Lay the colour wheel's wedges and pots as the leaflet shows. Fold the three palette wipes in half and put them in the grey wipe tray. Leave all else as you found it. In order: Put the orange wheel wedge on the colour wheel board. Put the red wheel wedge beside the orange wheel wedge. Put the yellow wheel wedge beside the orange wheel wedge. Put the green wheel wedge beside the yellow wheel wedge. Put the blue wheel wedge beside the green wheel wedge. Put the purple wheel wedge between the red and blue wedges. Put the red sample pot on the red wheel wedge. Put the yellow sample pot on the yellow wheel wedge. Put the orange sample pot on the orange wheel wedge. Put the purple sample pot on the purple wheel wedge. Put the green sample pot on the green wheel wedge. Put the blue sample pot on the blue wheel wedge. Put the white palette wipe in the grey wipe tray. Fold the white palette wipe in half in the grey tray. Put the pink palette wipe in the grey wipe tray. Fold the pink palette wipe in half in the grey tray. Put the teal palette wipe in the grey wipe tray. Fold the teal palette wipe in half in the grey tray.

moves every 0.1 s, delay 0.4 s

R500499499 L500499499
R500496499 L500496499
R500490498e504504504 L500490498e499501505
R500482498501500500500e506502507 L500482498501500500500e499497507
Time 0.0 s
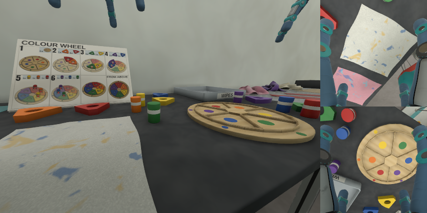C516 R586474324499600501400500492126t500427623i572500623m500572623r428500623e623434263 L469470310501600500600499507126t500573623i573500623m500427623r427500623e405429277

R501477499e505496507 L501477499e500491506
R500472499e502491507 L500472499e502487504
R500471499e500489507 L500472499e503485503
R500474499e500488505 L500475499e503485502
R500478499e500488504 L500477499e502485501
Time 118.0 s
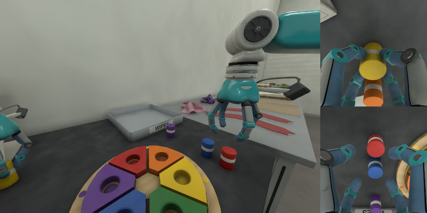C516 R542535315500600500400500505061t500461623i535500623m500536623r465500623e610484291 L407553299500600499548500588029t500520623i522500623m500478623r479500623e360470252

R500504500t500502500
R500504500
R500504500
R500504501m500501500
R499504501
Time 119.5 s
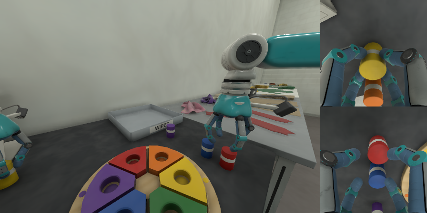C516 R541544317500600500400500505054t500467623i534500623m500534623r467500623e609490291 L407553299500600499548500588029t500520623i522500623m500478623r479500623e360470252

R501514500
R501515500i502500503
Ri500500501
hold
Ri499500500
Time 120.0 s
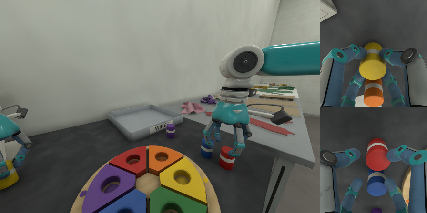C516 R541549317500600499400500505054t500467623i534500622m500534623r466500623e609491292 L407553300500600500548500588029t500520623i522500623m500478623r479500623e360470253

hold
hold
Rt500507500m500492500r508500500 Li486499494m501514494r513499495
Rt500511500m500488500r512500500 Li486499494m501514494r513499495
Rt500512500m500488500r512500500 Li486499494m501514494r513499495
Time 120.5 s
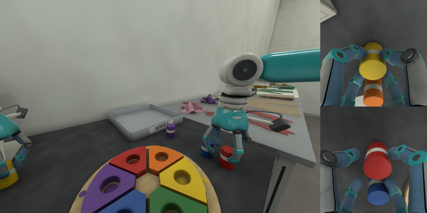C516 R541552317500600500400500505054t500467623i535500623m500534623r466500623e609493291 L407553299500600500548500588029t500520623i522500623m500478623r479500623e360470252

Rt500501500i495500499m500497499r503500499 Li486499494m501514494r512499495
Rt500504498i487500497m500493497r507500497 Li486499494m501514494r512499495
Ri486500497 Li486499494m501514494r513499495
Ri492500499m500496499r504500499 Li486499494m501514494r513499495
Rt500504499r502500500 Li486499494m501514494r513499495
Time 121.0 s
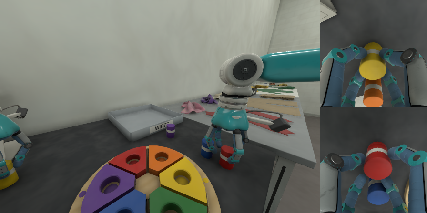C516 R541552317500600500400500505033t500477623i535500623m500523623r477500623e609493291 L407553299500600499548500588029t500520623i522500623m500478623r479500623e360470252

Rm500496499r502500500 Li486499494m501514494r513499494
Rt500505499i495499499m499494498r504500499 Li486499494m501514494r513498494
Rt500505498i494499498m499494497 Li486498494m501514494r513498494
Rt500506498i493499498m499494497 Li486498494m501514494r512498495
Ri493499499m499494498 Li486498494m501514494r512498495
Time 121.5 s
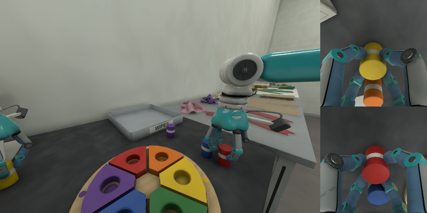C516 R541552317500600500400500505030t500477622i527500623m500521622r481500621e609493291 L407553299500600499548500588029t500520623i522500623m500478623r479500623e360470252

R500497500i494499499m498494498 Li486498494m501514494r512498495
R500495500i494499499m498494498 Li486498494m501514494r512498495
R500491499i494499498m498494498 Li486498494m501514494r512498495
R500487499i494499498m498494498r503499499 Li486498494m501514494r512498495
R500483499i494499498m498494498r503499499 Li486498494m501514494r512498495
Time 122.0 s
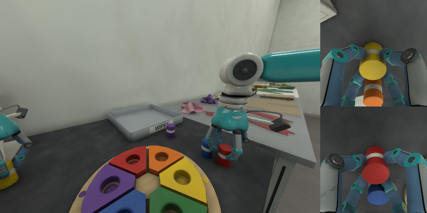C516 R541552317500600500400500505029t500478622i527500623m500520621r482500621e609493291 L407553299500600499548500588029t500520623i522500623m500478623r479500623e360470252

R500479500i494498498m498494498r503499499 Li486498494m501514494r512498495
R500477500i494498498m498494497r503499498 Li486498494m501514494r512498495
R500475499i494498498m497494497r504499498 Li486498494m502514494r512498495
R495476499i495498498m497494497r504499498 Li486498494m502514494r512498495
R484480498i495498498m497494498r503499499 Li486498494m502514494r512498495
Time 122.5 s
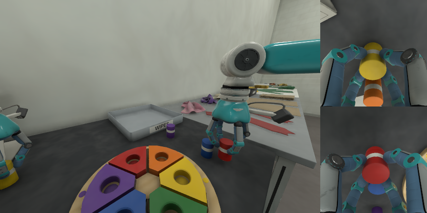C516 R541546317500600500400500505029t500478622i527500623m500520622r483500621e609490291 L407553299500600499548500588029t500520623i522500623m500478623r479500623e360470252

R473486498i495498498m497494498r503499499 Li486498494m502515494r512498495
R466493497i495498498m497494498r503499499 Li486498494m502515494r512498495
R463498497i495498499m497494498r504499499 Li486498494m502515494r512498495
R461499497i495498499m497494498r504499499 Li486498494m502514494r512498495
R462499497i495498499m497494498r504499498 Li486498494m502514494r512498495
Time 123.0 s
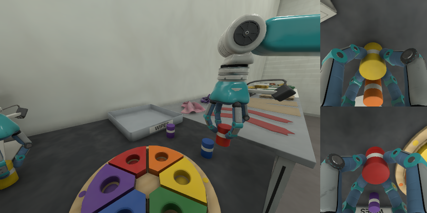C516 R535534317500600500400500505028t500478622i527500623m500520621r483500621e604485295 L407553299500600500548500588029t500520623i522500623m500478623r479500623e360470252

R462498496i495498499m497494498r504499498 Li486498494m502514494r512498495
R461498496501500501500i495498499m497494498r504499498 Li486498494m502514494r512498495
R462498497i495498498m497494498r504499498 Li486498494m502514494r512498495
R462499497i495498498m497494498r504499498 Li486498494m502514494r512498495
R462499497i495498498m497494498r504499498e463496504 Li486498494m502514494r512498495
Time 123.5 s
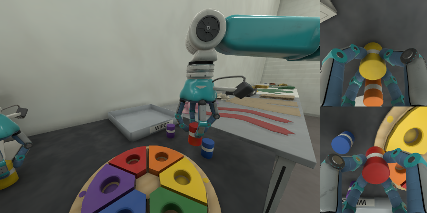C516 R517534315501600499400501505028t500478622i527500623m500520621r483500621e589486301 L407553299500600499548500588029t500520623i522500623m500478623r479500623e360470252

R461499496i495498499m497494498r504498499 Li486498494m502514494r512498495
R461498496i495497499m497494498r504498499 Li486498494m502514494r512498495
R463499497i495497499m497494498r504498499 Li486498494m502514494r512498495
R466503497i495497498m497494498r504498498 Li486498494m502514494r512498495
R473507498i495497498m497494498r504498498 Li486498494m502514494r512498495
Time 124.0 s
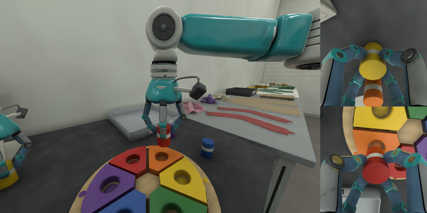C516 R496534314500600500400500505028t500478622i527500623m500520622r483500621e570486304 L407552299500600499548500588029t500520623i522500623m500478623r479500623e360470252

R485511498i495497499m497494498r504498498 Li486498494m502514494r512498495
R495511499i495497499m497494498r504498498 Li486498494m502514494r512498495
R500510499i495497499m497494498r504498498 Lt500491496i486498494m502514494r512498495
R500508499i495497498m497494498r504498498 Li486498494m502514494r512498495
R500506499i495497498m497495498r504498498 Li486498494m502514494r512498495
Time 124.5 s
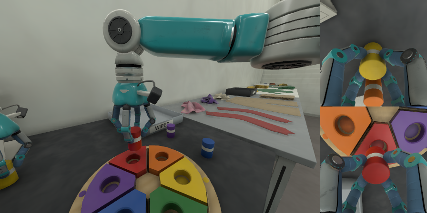C516 R478537312500600500400500505028t500478622i527500623m500520622r483500621e550486302 L407552299500600500548500588029t500520623i522500623m500478623r479500623e360470252

Ri495497498m497495498r504498498 Li486498494m502514494r512498495
R501500499i495497499m497495498r504498499 Li486498494m502514494r512498495
R500499499i495497499m497495498r504498499 Li486498494m502514494r512498495
Ri495497499m497495498r504498499 Li486498494m502514494r512498495
Ri495497499m497495498r504498498 Li486498494m502514494r512498495
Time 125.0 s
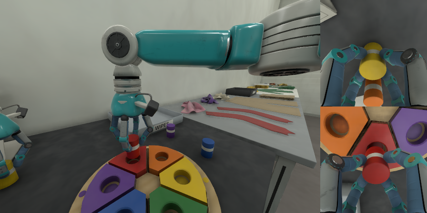C516 R478542312500600500400500505028t500478622i527500623m500520622r483500621e550489302 L407552299500600499548500588029t500520623i522500623m500478623r479500623e360470252

Ri495497499m497495498r504498498 Li486498494m502514494r512498495
Ri495497498m497495498r504498498 Li486498494m502514494r512498495
Ri495496498m497495498r504497498 Li486498494m502514494r512498495
R500500499t500506498i495496498m497495498r504497498 Li486498494m502514494r512498495
R500501498499500500500i495496498m497495498r504497498 Li486498494m502514494r512498495
R500501497i495496499m497495498r504497498 Li486498494m502514494r512498495
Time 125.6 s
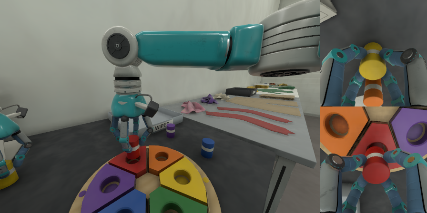C516 R478542312500600500400500505029t500478622i527500623m500520622r483500621e550489302 L407552299500600499548500588029t500520623i522500623m500478623r479500623e360470252

R500501498i495496499m497495498r504497498 Li486498494m502514494r512498495
R500502498i495496499m497495498r504497498 Li486498494m502514494r512498495
R500503499i495496498m497495498r504497498 Li486498494m502514494r512498495
R500503499i495496498m497495498r504497498 Li486498494m502514494r512498495
R500503499i495496498m497495498r504497498 Li486498494m502514494r512498495
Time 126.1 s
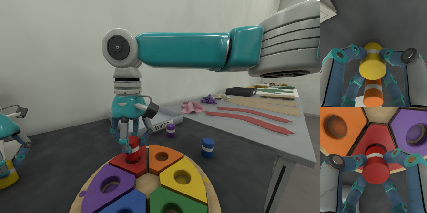C516 R478543312500600499400500505028t500478622i527500623m500520622r483500621e550490302 L407552299500600499548500588029t500520623i522500623m500478623r479500623e360470252

R500503499i495497499m497495498r504497499 Li486498494m502514494r512498495
R500503499i495497499m497495498r504497499 Li486498494m502514494r512498495
R500504499i495497499m497495498r504497498 Li486498494m502514494r512498495
R500504499i495497499m497495498r504497498 Li486498494m502514494r512498495
R500503500i495497499m497495498r504497498 Li486498494m502514494r512498495
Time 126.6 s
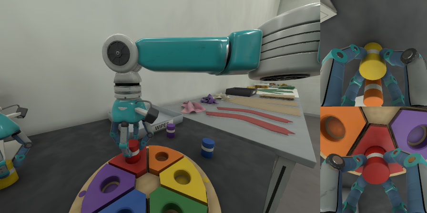C516 R478545312500600499400500505028t500478622i527500623m500520622r483500621e550491302 L407552299500600499548500588029t500520623i522500623m500478623r479500623e360470252

R500503500i495497498m497495498r504497498 Li486498494m502514494r512498495
R501503499i495497498m497495498r504497498 Li486498494m502514494r512498495
R501502499i495497498m497495498r504497498 Li486498494m502514494r512498495
Ri495497498m497495498r504497498 Li486498494m502514494r512498495
Ri495497498m497495498r503497498 Li486498494m502514494r512498495
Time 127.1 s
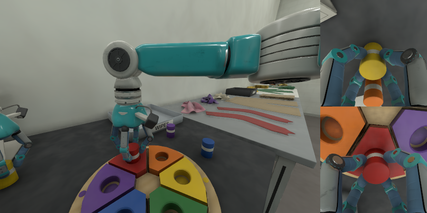C516 R477548312500600499400500505028t500478622i527500623m500520622r483500621e550492301 L407552299500600499548500588029t500520623i522500623m500478623r479500623e360470252

Ri495497499m497495498r503497499 Li486498494m502514494r512498495
Ri495497499m497495498r503497499 Li486498494m502514494r512498495
R500499499i495497499m497495498r504497499 Li486498494m502514494r512498495
Ri495497498m497495498r504497498 Li486498494m502514494r512498495
Rt500503499i497498499m498497499r502498499 Li486498494m502514494r512498495
Rt500501500i499500500m500499500r500499500 Li486498494m502514494r512498495
Rt500499500i501500500m500501500r498500500 Li486498494m502514494r512498495
Rt500497500i503500500m500503500r497500500 Li486498494m502514494r512498495
Rt500496500i504500500m500504500r496500500 Li486498494m502514494r512498495
Rt500492500i507500500m500508500r490500501 Lt500492497i486498494m502514494r512498495
R500499499t500491500m500510501r488500502 Li486498494m502514494r512498495
Ri502500500r489500502 Li486498494m502515494r511498495
Rm500506501r492500501 Li486498494m502515493r511498495
Li486498494m502515494r512498495
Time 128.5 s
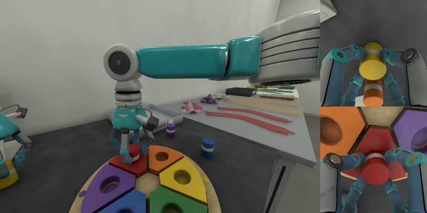C516 R478549312500600499400500505035t500475623i530500623m500523622r480500621e550493301 L407552299500600499548500588029t500520623i522500623m500478623r479500623e360470252

Li485498493m502514494r512498495
Li485498493m502514494r512498495
Li486498494m502514494r512498495
Li486498494m502514494r512498495
Li486498494m502514494r512498495
R500497499 Li486498494m502514494r512498495
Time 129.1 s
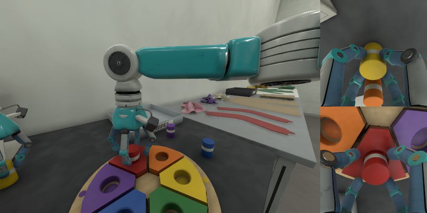C516 R478549312500600499400500505053t500466623i534500623m500533623r467500623e550493301 L407552299500600499548500588029t500520623i522500623m500478623r479500623e360470252

R500494499 Lt500491496i486498494m502514494r512498495
R500490499 Li486498494m502514494r512498495
R500486500 Li486498494m502514494r512498495
R501482501 Li486498494m502514494r512498495
R502477502 Li486498494m502514494r512498495
R507477507 L500497499i486498494m502514494r512498495
R514483519500501500500 L500494499i486498494m503514494r512498495
R521489529 L501491500i486498494m503514494r512498495
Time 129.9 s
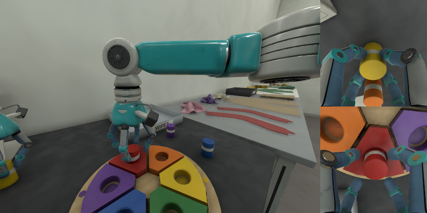C516 R478545312500600499400500505053t500466623i534500623m500533623r467500623e550491302 L407552299500600499548500588029t500520623i522500623m500478623r479500623e360470252

R525495533500501500500e517494503 L501487500i486498494m503514494r512498495
R526498534500501500500e514494503 L500482499i486498494m503514494r512498495
R526498535 L499478499i486498494m503514494r512498495
R526499535500501500500 L500476499i486498494m503514494r512498495
R526499534 L500474499i486498494m503514494r512498495
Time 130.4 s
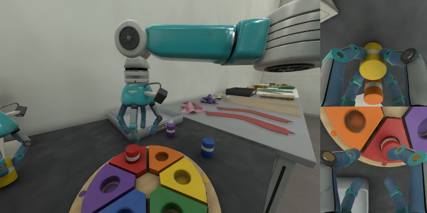C516 R483537320500600499400500506053t500466623i534500623m500533623r467500623e554487303 L407551300500600499548500588029t500520623i522500623m500478623r479500623e360469252

R526499535501501499500 L503474499i486498494m503514494r512498495
R524500533 L510476498i486498494m503514494r512498495
R520502527501501500500 L520481498i486498494m503514494r512498495
R513505517 L531490499i486498494m503514494r512498495e512496520
R507507509 L538496499i486498494m503514494r512498495e516497526
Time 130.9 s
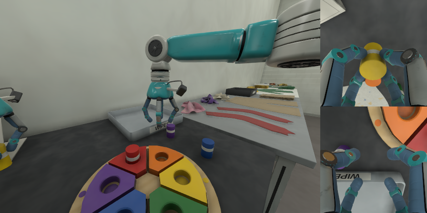C516 R497537339500600499400500507053t500466623i534500623m500533623r467500623e561485304 L407540300500600500548500588029t500520623i522500623m500478623r479500623e359464249

R503507503 L540499498i486498494m503514494r512498495
R501504499 L539499497i486498494m503514494r512498495
L539498498i486498494m503514494r512498495
R500499499 L540498498i486498494m503514494r512498495
L540499499500500501500i486498494m503514494r512498495
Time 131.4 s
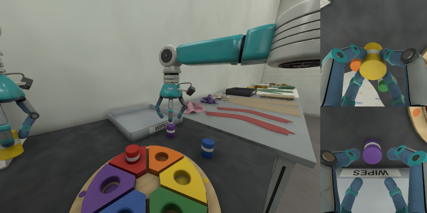C516 R506539352500600500400500509053t500466623i534500623m500533623r467500623e561486304 L421532299500600500548500588029t500520623i522500623m500478623r479500623e366461259

L540499499i486498494m503514494r512498495
L539498498501500500500i486498494m503514494r512498495
L539498497i486498494m503514494r512498495
L539499498i486498494m503514494r512498495
L540499499i486498494m503514494r512498495e535498520
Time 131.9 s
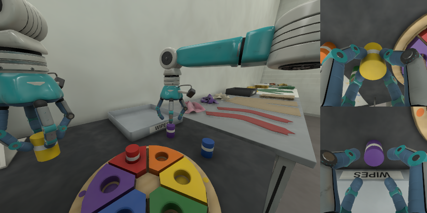C516 R506540352500600500400500509053t500466623i534500623m500533623r467500623e561486304 L441532299500600499548501588029t500520623i522500623m500478623r479500623e376463271

L540499499i486498494m503514494r512498495e537497518
L539498498i486498494m503514494r512498495e537501516
L539498498i486498494m503514494r512498495
L539498498i486498494m503514494r512498495
L540499498i486498494m503514494r512498495
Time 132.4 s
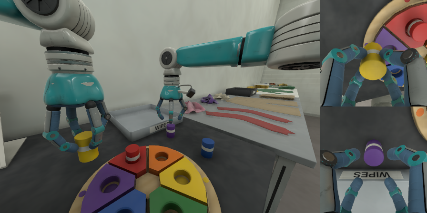C516 R506540352500600500400500509053t500466623i534500623m500533623r467500623e561486304 L462533299500600500548500588029t500520623i522500623m500478623r479500623e393463284

L540499498501500500500i486498494m503514494r512498495
L540498498i486498494m503514494r512498495
L540498498i486498494m503514494r512498495
L540499498i486498494m503514494r512498495
L536502499i486498494m503514494r512498495
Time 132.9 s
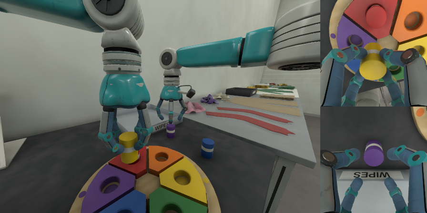C516 R506541352500600500400500509053t500466623i534500623m500533623r467500623e561486304 L484533298500600500548500588029t500520623i521500623m500478623r479500623e413465291

L527507499i486498494m503514494r512498495
L516512499i486498494m503514494r512498495
L507514499i486498494m503514494r512498495
L502514499i486498494m503514494r512498495
L500511499i486498494m503514494r512498495
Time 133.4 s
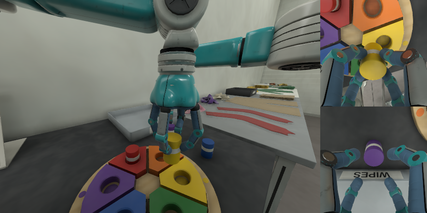C516 R506541352500600500400500509053t500466623i534500623m500533623r467500623e561486304 L505533298500600500548500588029t500520623i521500623m500478623r479500623e434466293

L500508499i486498494m503514494r512498495
L500505499i486498494m503514494r512498495
L500503499i486498494m503514494r512498495
Li486498494m503514494r512498495
Li486498494m503514494r512498495
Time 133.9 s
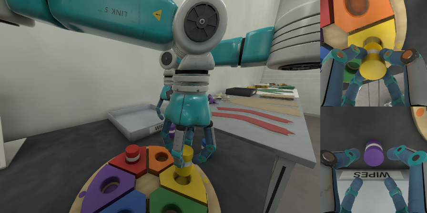C516 R506540352500600500400500509053t500466623i534500623m500533623r467500623e561486304 L509541298500600500548500588029t500520623i521500623m500478623r479500623e439471293

Li486498494m503514494r512498495
Li486498494m503514494r512498495
Li486498494m503514494r512498495
Li486498494m503514494r512498495
Li486498494m503514494r512498495
L500500500i486498494m503514494r512498495
L500501500i487498494m503514494r512498495
L500501499i487498494m503514494r512498495
L500501499i486498494m503514494r512498495
L500501499499500500500i486498494m503514494r512498495
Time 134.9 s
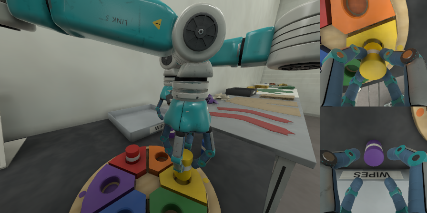C516 R506540352500600500400500509053t500466623i534500623m500533623r467500623e561486304 L509543298501600500548500588029t500520623i521500623m500478623r479500623e439472293

L500502500i486498494m503514494r512498495
L500503500i486498494m503514494r512498495
L500503499i486498494m503514494r512498495
L500503499i486498494m503514494r512498495
L500503499i486498494m503514494r512498495
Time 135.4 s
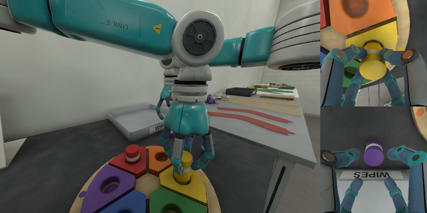C516 R506540352500600500400500509053t500466623i534500623m500533623r467500623e561486304 L509544298501600499548500588029t500520623i522500623m500478623r479500623e439473293

L500504499i486498494m503514494r512498495
L500504499i486498494m503514494r512498495
L500503499i486498494m503514494r512498495
L500503499i486498494m503514494r512498495
L500503499i486498494m503514494r512498495
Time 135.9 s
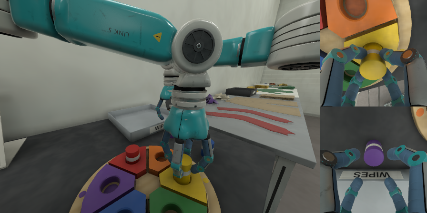C516 R506540352500600500400500509053t500466623i534500623m500533623r467500623e561486304 L509547298501600499548500588029t500520623i522500623m500478623r479500623e439475293

L500503499i486498494m503514494r512498495
L500503500i486498494m503514494r512498495
L500502500i486498494m503514494r512498495
L500498499i487498494m503514494r512498495
Li487498494m503514494r512498495
